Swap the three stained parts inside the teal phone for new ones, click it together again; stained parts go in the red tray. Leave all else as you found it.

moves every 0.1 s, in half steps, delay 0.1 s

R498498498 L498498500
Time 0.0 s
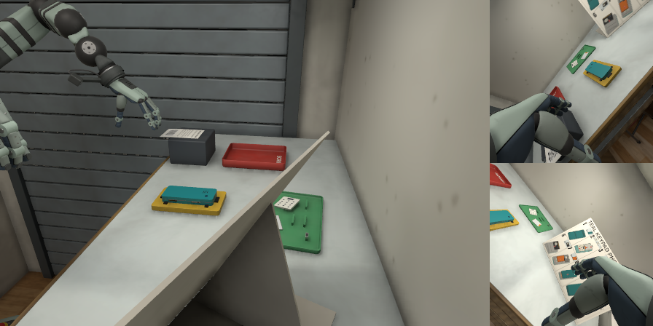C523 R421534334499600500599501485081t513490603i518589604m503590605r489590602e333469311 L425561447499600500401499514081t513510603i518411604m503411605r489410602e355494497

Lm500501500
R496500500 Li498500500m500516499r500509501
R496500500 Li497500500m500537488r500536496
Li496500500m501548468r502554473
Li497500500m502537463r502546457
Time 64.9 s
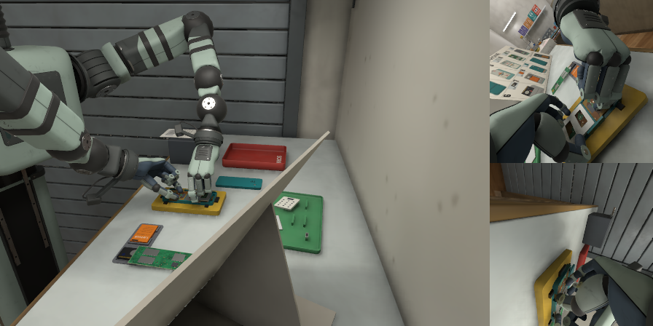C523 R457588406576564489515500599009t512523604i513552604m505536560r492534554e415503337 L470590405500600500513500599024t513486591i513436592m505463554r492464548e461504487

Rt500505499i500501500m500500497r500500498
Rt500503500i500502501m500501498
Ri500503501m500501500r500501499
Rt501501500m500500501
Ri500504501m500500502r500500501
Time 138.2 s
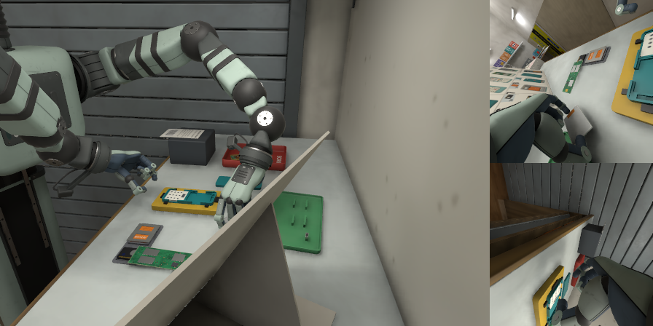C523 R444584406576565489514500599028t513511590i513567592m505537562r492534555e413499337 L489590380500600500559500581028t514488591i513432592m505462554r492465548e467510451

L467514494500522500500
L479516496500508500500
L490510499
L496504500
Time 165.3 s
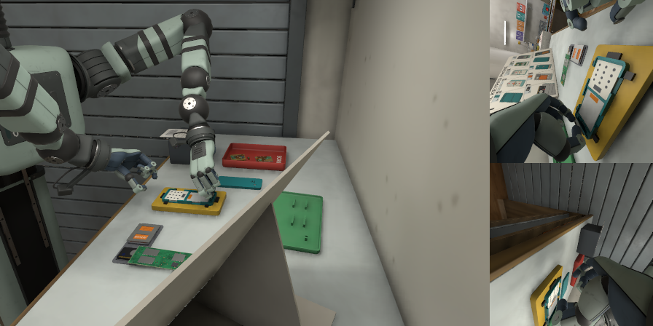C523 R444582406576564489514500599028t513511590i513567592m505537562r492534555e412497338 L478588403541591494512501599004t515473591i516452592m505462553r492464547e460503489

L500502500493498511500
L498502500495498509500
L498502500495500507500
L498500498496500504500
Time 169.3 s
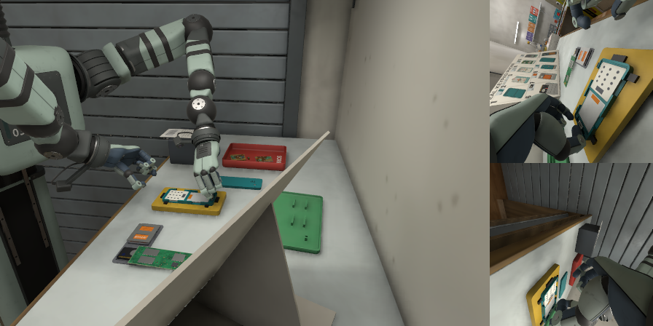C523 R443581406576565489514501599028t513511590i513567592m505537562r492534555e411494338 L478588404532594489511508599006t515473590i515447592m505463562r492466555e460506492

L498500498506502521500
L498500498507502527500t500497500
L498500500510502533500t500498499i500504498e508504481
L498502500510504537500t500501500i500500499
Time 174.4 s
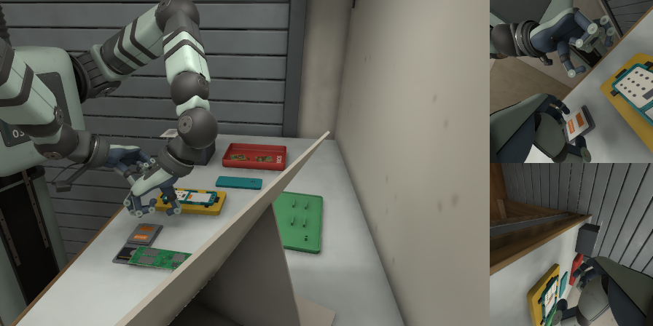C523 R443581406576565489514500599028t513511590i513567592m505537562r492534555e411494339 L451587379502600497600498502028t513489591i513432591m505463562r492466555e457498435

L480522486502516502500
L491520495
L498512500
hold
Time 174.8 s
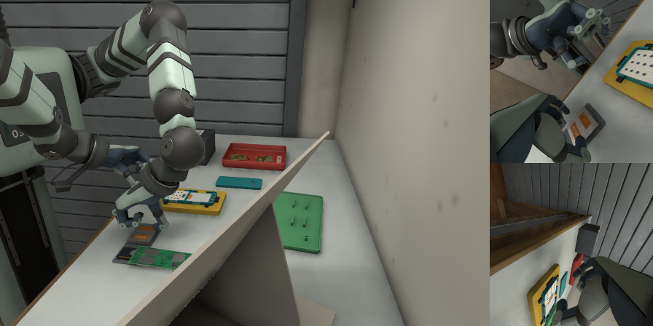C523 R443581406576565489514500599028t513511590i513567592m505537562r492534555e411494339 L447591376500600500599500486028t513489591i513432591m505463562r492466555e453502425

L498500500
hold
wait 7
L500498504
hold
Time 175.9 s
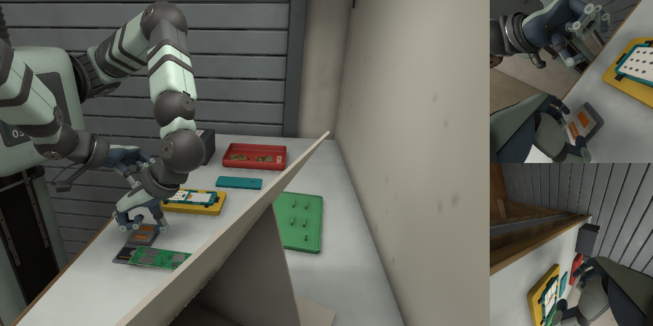C523 R443581406576565489514500599028t513511590i513567592m505537562r492534555e411494339 L447592376500600500599500486028t513489591i513432591m505463562r492466555e453502425

hold
hold
L498508502
L496516504t500498500i500502500
Lt500495500i500505500
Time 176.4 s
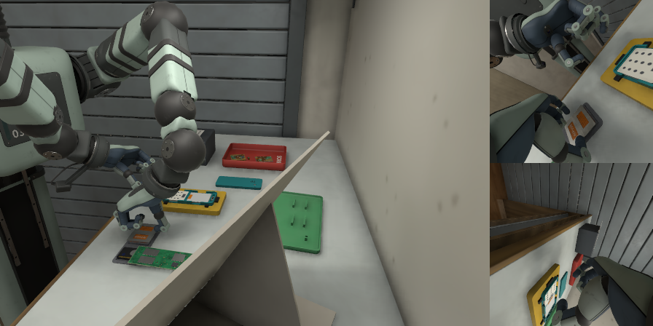C523 R443581406576565489514500599028t513511590i513567592m505537562r492534555e411494339 L447592376500600500599500486028t513489591i513432591m505463562r492466555e454502425

L498504502t501495500
Li501504500
Lt500499500i500502500
Lt500498499i501503499m500500497r500500498
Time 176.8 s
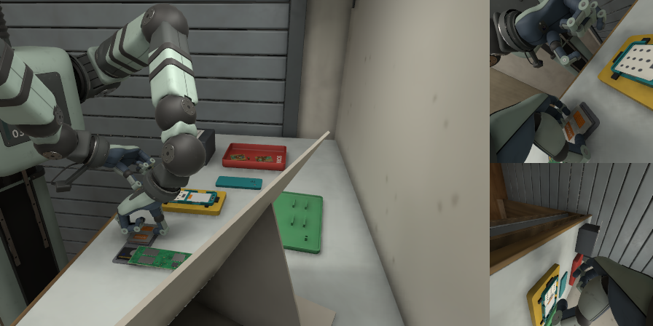C523 R443581406576565489514500599028t513511590i513567592m505537562r492534555e411494339 L447594376500600500599500486024t513486591i513435592m505463562r492466555e454503425

Li500503499
Lt500497499r500500498
Li500503500m500500497r500500498
Lr500500498
Li500503500m500500497r500500498
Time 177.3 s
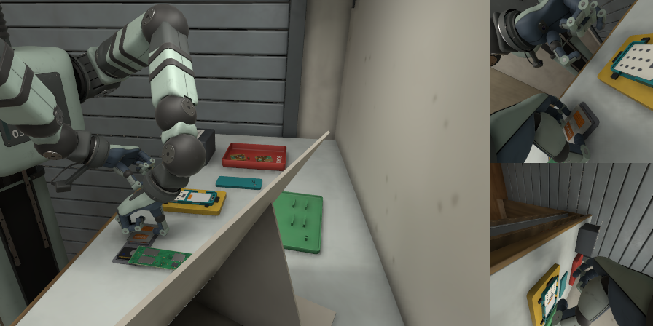C523 R443581406576565489514500599028t513511590i513567592m505537562r492534555e411494339 L447594376500600500599500486023t513485590i513436591m505463559r492466553e454503425

hold
L498494502t500497500i500504499r500499498
L498490502
L498486500
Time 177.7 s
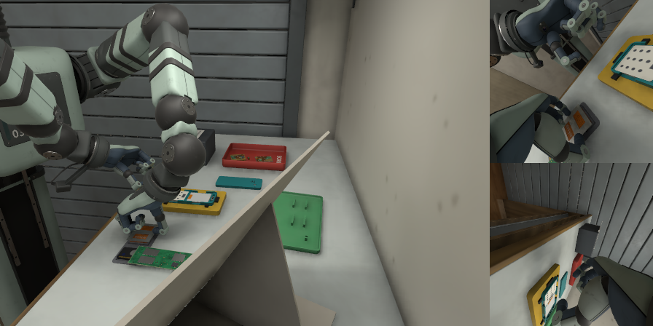C523 R443581406576565489514500599028t513511590i513567592m505537562r492534555e411494339 L447594377500600500599500487023t513485590i513437591m506463556r492465550e454503425

L498488500
L498492500
L498496502
hold
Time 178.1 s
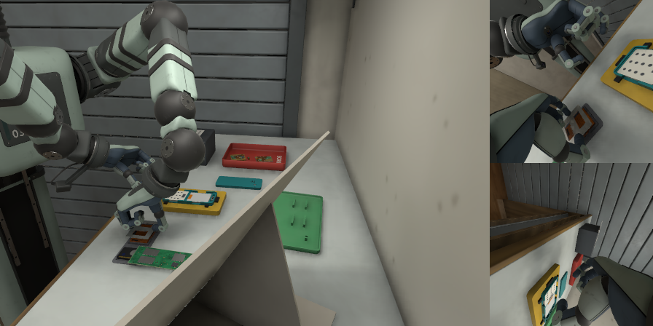C523 R443581406576565489514500599028t513511590i513567592m505537562r492534555e411494339 L447592376500600500599500487023t513485591i513437591m506463556r492465549e454501426

hold
hold
L503486508
L510474515500494500500
L517474522500474500500
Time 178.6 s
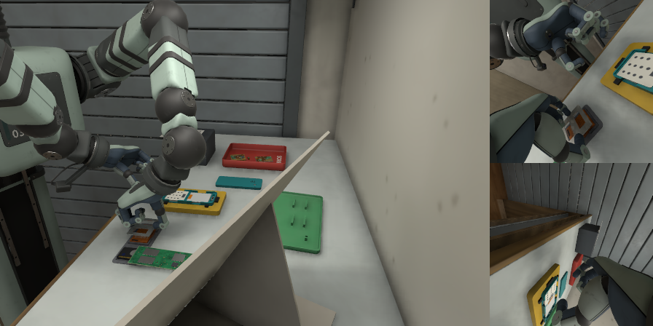C523 R443581406576565489514500599028t513511590i513567592m505537562r492534555e411494339 L448590377500600500599500487023t513485591i513437591m506463556r492465549e454501426

L521482530500452500500
L526490537500434500500e545506598
L531494543500424500500e542510612
L535496546500420498500e533512617
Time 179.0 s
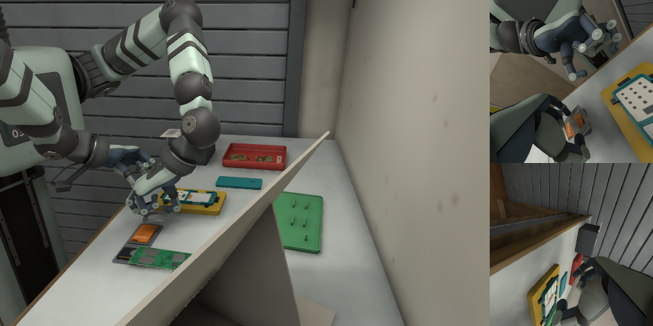C523 R443581406576565489514500599028t513511590i513567592m505537562r492534555e411494339 L453587384500600500597500524023t513485591i513437591m506463556r492465549e459499441

L537496548500420498500
L536498550500422498500
L536498550500422500500
L535500544500420500500
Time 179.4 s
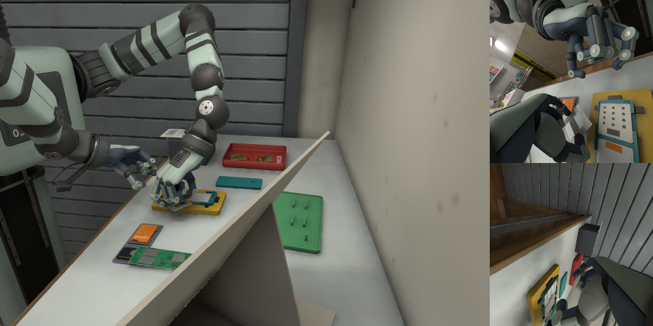C523 R443581406576565489514500599028t513511590i513567592m505537562r492534555e411494339 L460587393502600501573498569023t513485591i513437591m506463556r492465549e464501466

L533500541500422498500
L524502534502434498500
L519502526502448498500e491512545
L514506519500470500500e497516528
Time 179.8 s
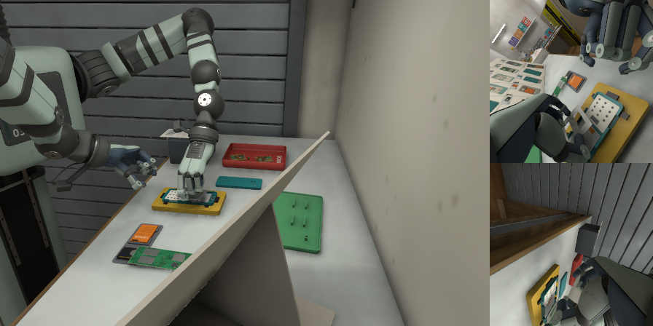C523 R443581407576565489514500599028t513511590i513567592m505537562r492534555e411494338 L467587403502600502522498598023t513485591i513437591m506463556r492465549e462502483

L512508517500488500500
L507506509
hold
hold
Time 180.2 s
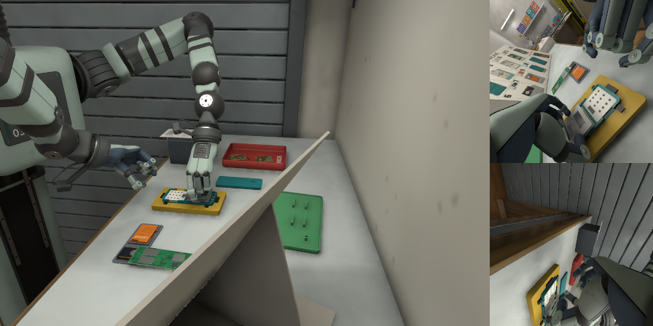C523 R444581406575565489514500599028t513511590i513567592m505537562r492534555e411494338 L470589405501600502512498599023t513485591i513437591m506463556r492465549e461504488

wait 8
L498498498
hold
hold
hold
L496504498
L496510498
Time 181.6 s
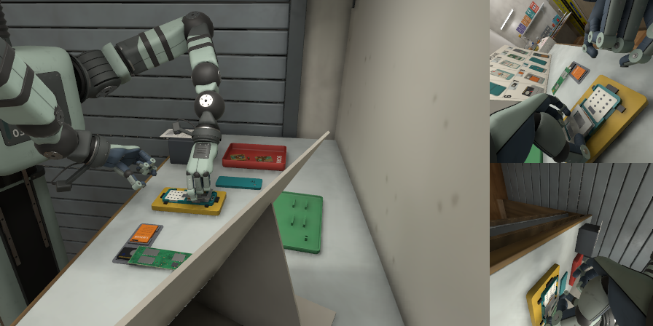C523 R443581406576565489514500599028t513511590i513567592m505537562r492534555e411494339 L470589405502600502512498599023t513485591i513437591m506463556r492465549e461504488

L496512498
L498508498
Lt500498500i500502500m500500501r500501501
L498502500t500501500i500498501m500500504r500501504
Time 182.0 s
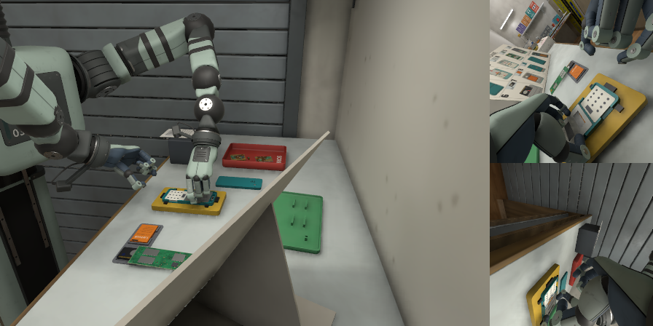C523 R443581406576565489514501599028t513511590i513567592m505537562r492534555e411494339 L469591405502600502512498599023t513486591i514437591m506463556r492465549e462505487

Lt499503500i499496501m500500505r500501505
Li499495501m500500505r500501505
hold
Lt500502500
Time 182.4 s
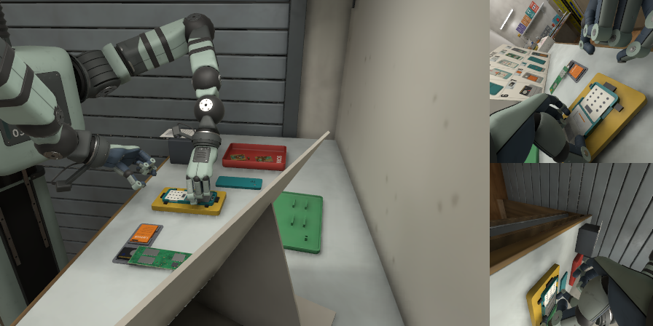C523 R443581406576565489514500599028t513511590i513567592m505537562r492534555e411494338 L469591405502600502512498599027t512488591i513434592m506463561r492466554e462505487

Lt501501499
hold
L498496498
L498494498
L498490498
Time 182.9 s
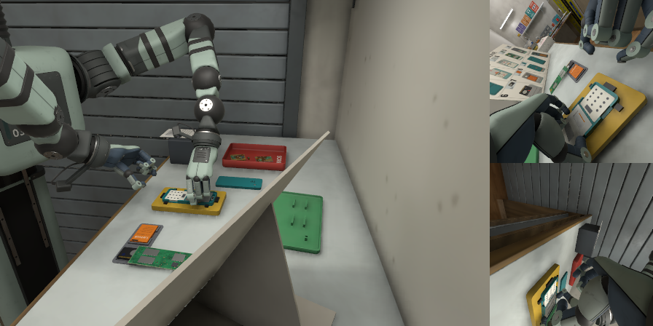C523 R443581406576565489514501599028t513511590i513567592m505537562r492534555e411494339 L469591405502600502512498599029t513489590i513432592m506463562r492466555e462505487

L496490500
L496490500
L498492500
hold
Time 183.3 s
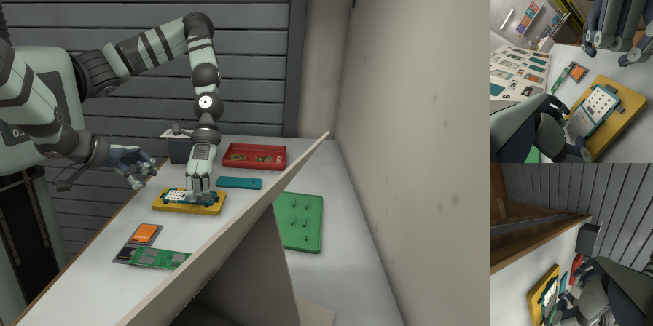C523 R443581406576565489514501599028t513511590i513567592m505537562r492534555e411494339 L469589405502600502512498599029t513489590i513432592m506463562r492466555e461504487

hold
L498498498
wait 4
L498502500498500500500t500497500i500504499
L500504500t501493500i501505500
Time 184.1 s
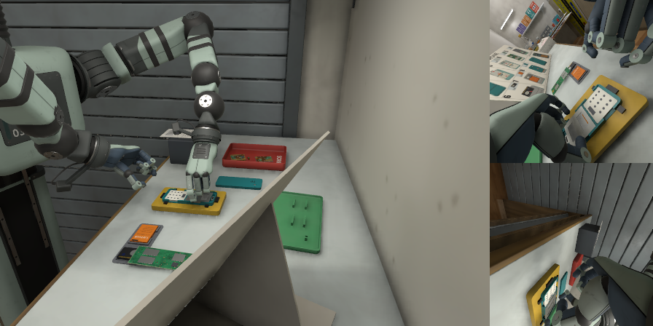C523 R443581406576565489514500599028t513511590i513567592m505537562r492534555e411494339 L469589405502600502512498599029t513489590i513432592m506463562r492466555e461504487

L500504500498500502500t501490500i501505500
L500502500498502502500t501497500i501505500
Lt500499500i501505500
L498500500498500500500i500505500
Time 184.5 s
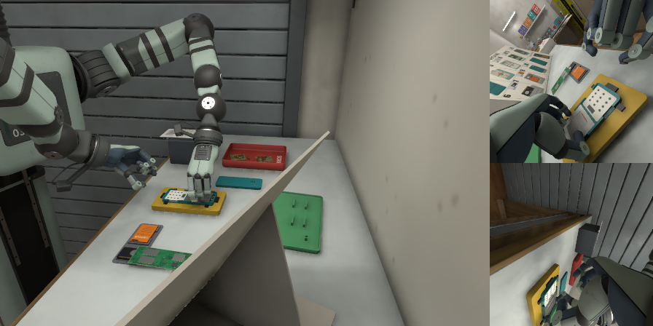C523 R443581406576565489514501599028t513511590i513567592m505537562r492534555e411494339 L470590405500600501513499599018t514481591i514438592m506463562r492466555e461505488

Li500503500
Lt500497500
L498502498t500499499i500502499
L498508498t500494499i501506498m500500499r500500498
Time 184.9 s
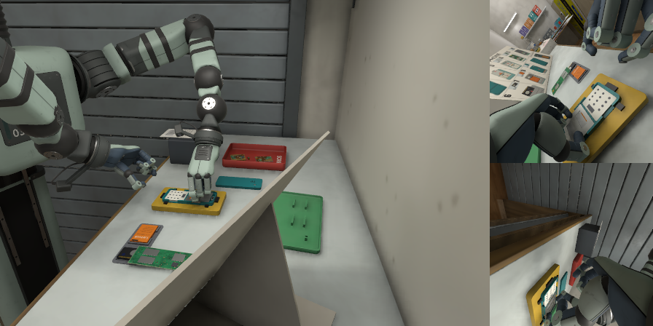C523 R443581406576565489514501599028t513511590i513567592m505537562r492534555e411494339 L470590405500600500513500599017t514482591i514442592m506463562r492466555e461506488

L498510498t500498500i500499500m500500501r500499500
L498512500t500498500i500501500m499500500
L496514500i499496502m500500501r500500501
L498518500t500500501i499496502
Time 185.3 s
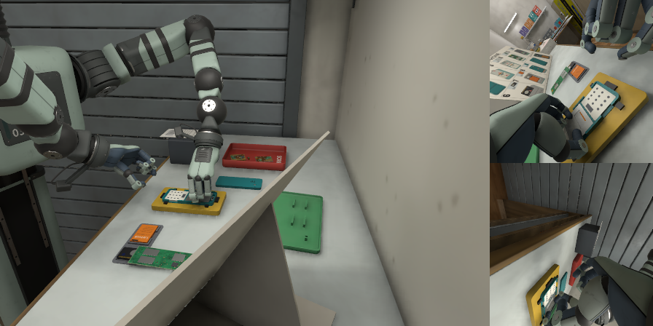C523 R443581407576564489514501599028t513511590i513567592m505537562r492534555e411494338 L470591405500600499513501599012t514479589i515445590m505463562r492466555e462506488

Lt501500502
L498514500t501503502i499493502
L498504500t500506503i498490503
L496492500t500507503i498489503
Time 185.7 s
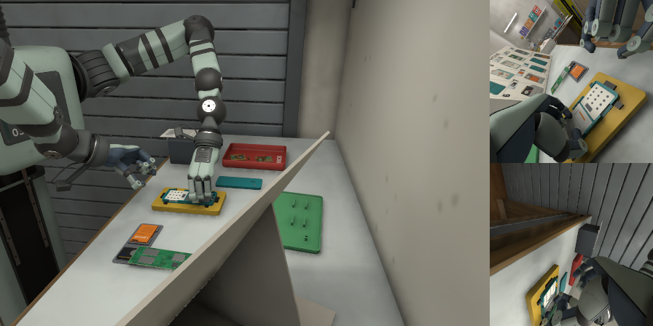C523 R443581407576564489514501599028t513511590i513567592m505537562r492534555e411495338 L470591405500600499513501599012t514478589i515444590m506463562r492466555e462507488

L494486501504500500500t500507502i498490502
L492484501506498497500i499495501
Lt500500499i500502499
Lt500498499i501505499
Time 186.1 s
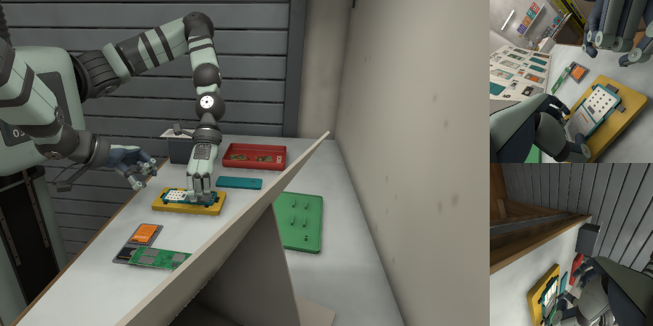C523 R444581406575565489514501599028t513511590i513567592m505537562r492534555e411494338 L470589405501600502512498599024t514485592i513433592m506463562r492466555e461504487

L498498498500500498500
hold
hold
hold
hold
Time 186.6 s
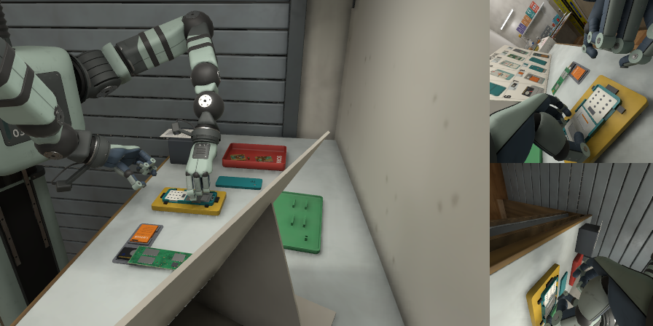C523 R444581406576565489514501599028t513511590i513567592m505537562r492534555e411494339 L469589405502600502512498599020t514483591i514438592m506463562r492466555e461504487

L498484500t499505500i499495500
L497472494t499506500i499494500
L495478468500500502500
L491494439500500504500
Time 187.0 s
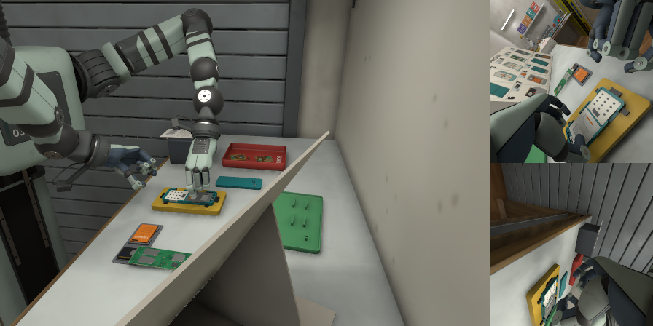C523 R443581407576565489514501599028t513511590i513567592m505537562r492534555e411494339 L469585404502600502512498599026t513487591i513434592m506463562r492466555e460502488

L492502412501502506500
L491502400499502506500
L489502397e518514407
L489502399498500504500e512520408
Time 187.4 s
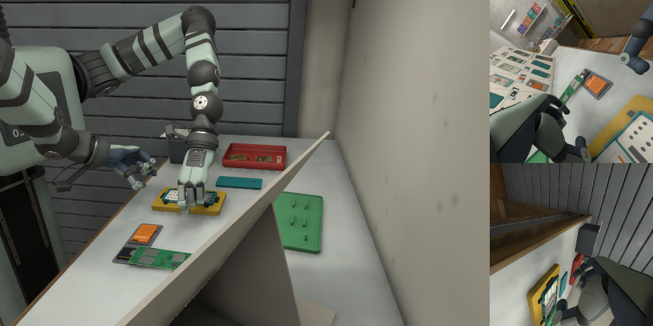C523 R444581406575565489514500599028t513511590i513567592m505537562r492534555e411494338 L468586386498600502513498599029t513489591i513432592m506463562r492466555e464502472

L489504401499500506500
L489506403499500506500
L491516418498500504500
L493526438
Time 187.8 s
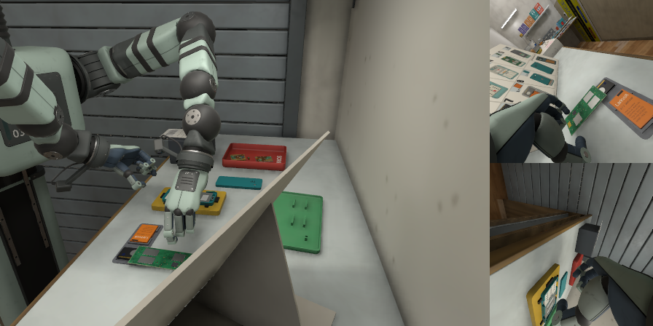C523 R443581406576565489514501599028t513511590i513567592m505537562r492534555e411494339 L466587365493600502513499599029t513489591i513432592m506463562r492466555e465505452

L494526466
L497522488498500500500
L500512500
hold
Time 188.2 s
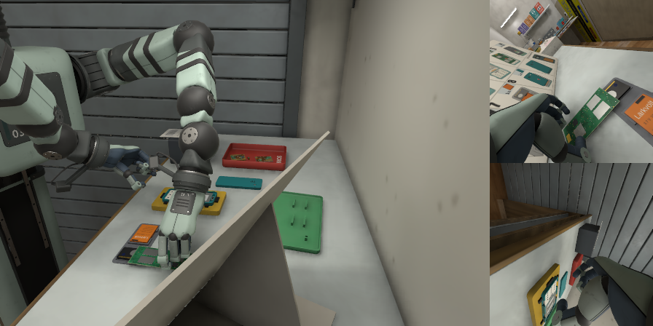C523 R443581406576565489514500599028t513511590i513567592m505537562r492534555e411494339 L466593358492600501513500599029t513489591i513432592m506463562r492466555e465510444

L498500500
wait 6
L498498502
hold
hold
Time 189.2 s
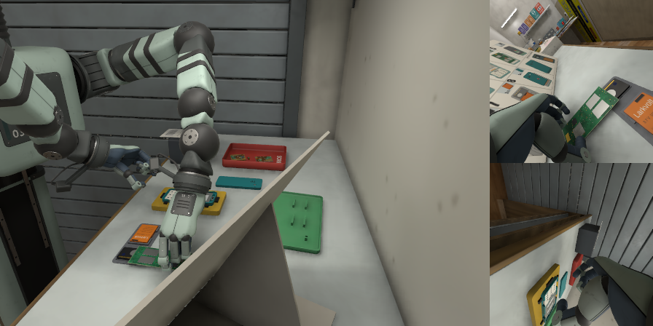C523 R443581406576565489514500599028t513511590i513567592m505537562r492534555e411494339 L466593358493600501513500599029t513489591i513432592m506463562r492466555e465511444

hold
L498506502
L498512502
L500514500
L500512500
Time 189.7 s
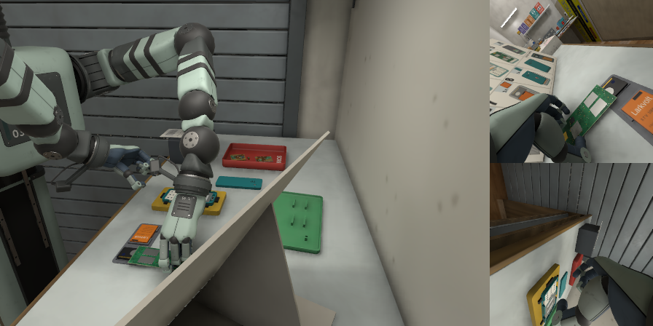C523 R443581406576565489514500599028t513511590i513567592m505537562r492534555e411494339 L466594359493600501513500599029t513489591i513432592m506463562r492466555e465511444

hold
hold
Lt500498500i500502500
Lt501495500i501505500
hold
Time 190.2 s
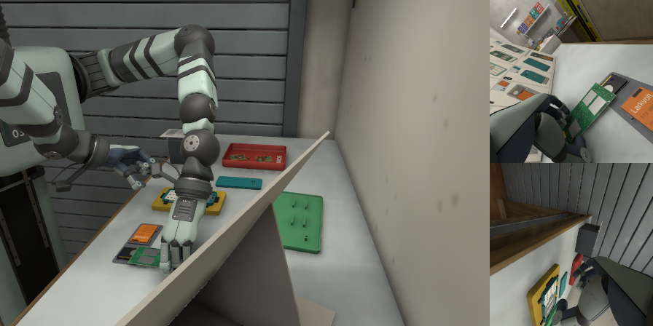C523 R443581406576565489514500599028t513511590i513567592m505537562r492534555e411494339 L466596359493600501513500599028t513489591i513432592m506463562r492466555e466512443

Li501505500
Lt500499500i500501500
Lt500497500i500504499m500500498r500500498
Lm500500497
Lt500496499i500505499r500500497
Lm500500497
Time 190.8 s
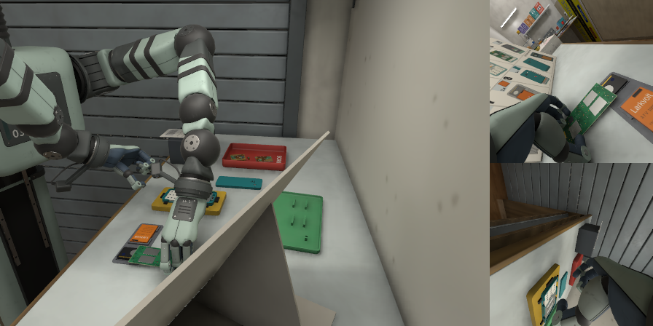C523 R443581406576565489514500599028t513511590i513567592m505537562r492534555e411494339 L466595359493600501513500599025t513487591i513436591m506463560r492466554e466512443

Lm500500497r500500498
Lr500500498
hold
Lm500500497r500500498
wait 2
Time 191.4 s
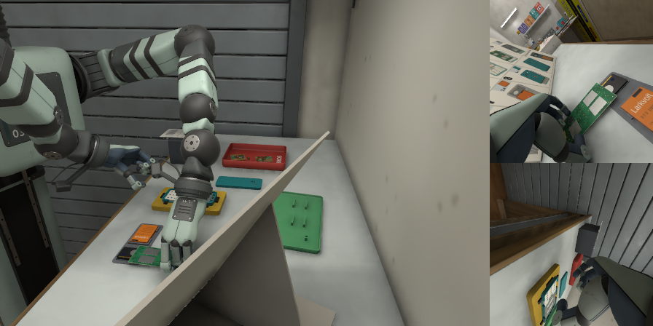C523 R443581406576565489514500599028t513511590i513567592m505537562r492534555e411494339 L466595359493600501513500599023t513486590i513437591m506463556r492466550e466512443

Lm500499499r500499499
hold
Lt501496500i501504499r500499499
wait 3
L498492500
L496480502
L499462508
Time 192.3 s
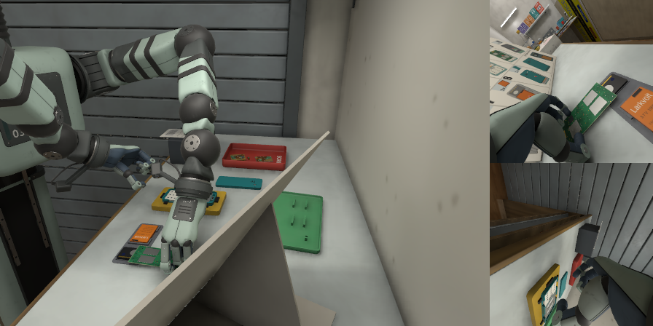C523 R443581406576565489514500599028t513511590i513567592m505537562r492534555e411494339 L466596359493600501513500599022t514484590i514438591m506462554r492465549e466512443

L500452522t500496499i500505499r500499499
L504456554500500498500e502470556
L505468584500500496500e505476584
L507482604499500494500e503482598
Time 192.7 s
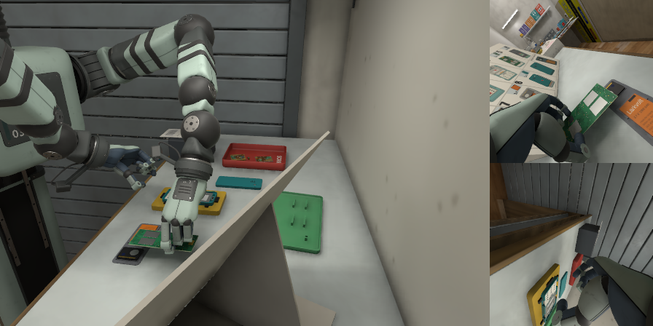C523 R443581406576565489514500599028t513511590i513567592m505537562r492534555e411494339 L466587364493600501513500599022t514484591i514438591m506462554r492464548e465506450

L508494612499500494500
L508500612499500494500
L508500608
L506504596502500496500
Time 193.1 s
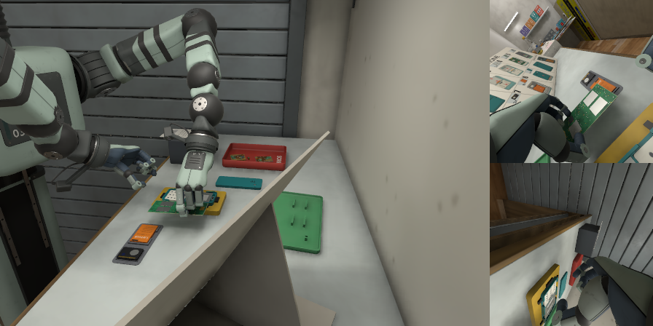C523 R443581406576565489514500599028t513511590i513567592m505537562r492534555e411494339 L468585387498600500513501599022t513484591i514438592m506462554r492464548e464503472

L505508580502500496500
L502512552
L499514528
L499510510
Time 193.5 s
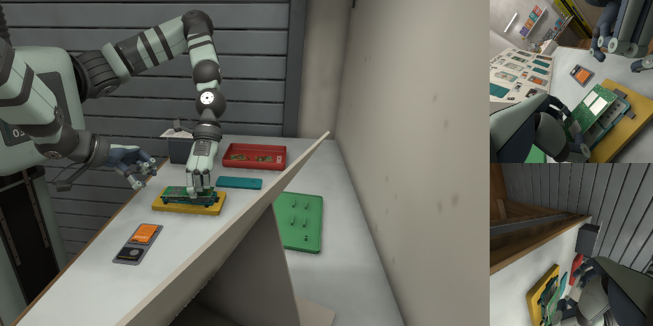C523 R443581407576565489514501599028t513511590i513567592m505537562r492534555e411494338 L470587404500600500513500599022t513484591i514438592m506462554r492464548e461504487

hold
hold
hold
hold
hold
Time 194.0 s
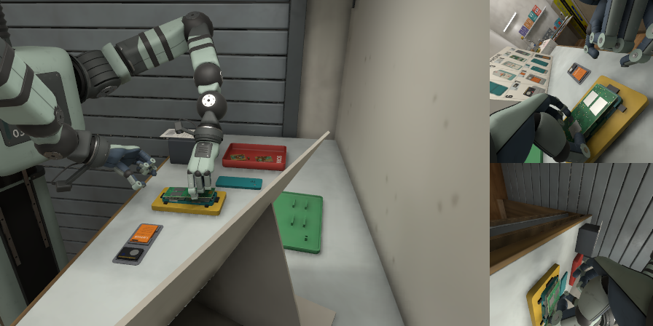C523 R443581406576565489514500599028t513511590i513567592m505537562r492534555e411494339 L470588405500600500513500599022t513484591i514438592m506462554r492464548e461504488

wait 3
L498498498
hold
hold
L498500498
hold
hold
L496502498
L496506500500502502500
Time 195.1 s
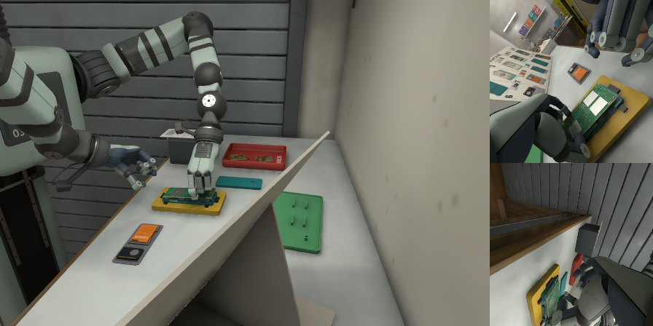C523 R443581406576565489514501599028t513511590i513567592m505537562r492534555e411494339 L470588405500600500513500599022t513484591i514438592m506462554r492464548e461504488

L498508500500502504500
L498506500500502504500
L498506498
L498504498500500502500
